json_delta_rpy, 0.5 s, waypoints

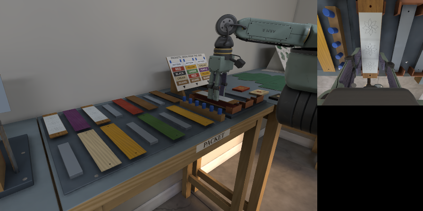R 552 -145 49, 0 0 -100, 2 -100 0, 45. Base. Camera 151 440 260, 75 -55 -36, -59 -80 -1

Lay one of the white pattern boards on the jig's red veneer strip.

{"arm": {"position": {"x": -0.1, "y": -0.1, "z": -14.6}, "rotation": {"roll": 0.0, "pitch": 0.0, "yaw": -0.5}, "grip": 0.33}, "base": {"forward": -0.1, "left": 0.2, "turn_left": 0.0}}
